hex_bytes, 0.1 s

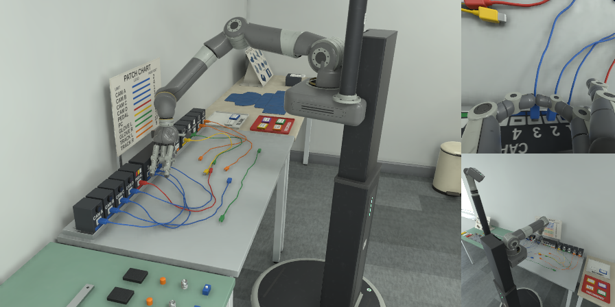R -252 764 1621, 1 98 -18, -20 -18 -96, 0, tips 0 -17 157, 30 99 175, 0 4 160, -30 103 173. Base. Camera 820, 0 40 92, 100 -1 0

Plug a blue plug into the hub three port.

7F6805811802819803FFF800800800800800800800800800800800800800800800
